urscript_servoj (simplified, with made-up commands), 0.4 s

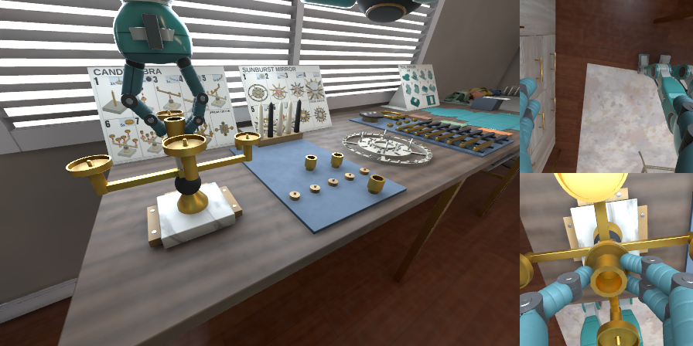R joints 85 42 -55 89 81 -101 162, 512 -107 190, 1 0 -100, -19 -98 0, 25, tips 0 -21 145, 12 21 146, -12 20 146. L joints 88 137 -54 120 -55 102 -77, 221 468 396, 0 0 -100, 0 -100 0, 126, tips 0 75 145, 12 -74 147, -12 -74 147. Torso joints 464. Base. Head -34 30. Camera 182 -51 277, 72 -48 -50, -56 -83 0
right: servoj([1.4841, 0.7404, -0.9587, 1.5570, 1.4067, -1.7679, 2.8317])
right: rq_move(205)
right: set_thumb([0.000, -0.021, 0.145])
right: set_index([0.012, 0.021, 0.146])
right: set_middle([-0.012, 0.020, 0.146])
left: servoj([1.5285, 2.3887, -0.9477, 2.0935, -0.9572, 1.7852, -1.3419])
left: rq_move(0)
left: set_thumb([0.000, 0.075, 0.145])
left: set_index([0.012, -0.074, 0.147])
left: set_middle([-0.012, -0.074, 0.147])
set_torso([0.464])
set_base([0.000, 0.000, 0.0000])
set_head([-0.5919, 0.5230])

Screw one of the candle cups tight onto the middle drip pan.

right: servoj([1.4993, 0.7568, -0.9904, 1.5645, 1.4315, -1.7423, 2.3779])
right: rq_move(178)
right: set_thumb([0.000, -0.028, 0.145])
right: set_index([0.012, 0.026, 0.146])
right: set_middle([-0.012, 0.028, 0.147])
left: servoj([1.5273, 2.3875, -0.9492, 2.0940, -0.9582, 1.7842, -1.3417])
set_base([0.000, 0.000, 0.0002])
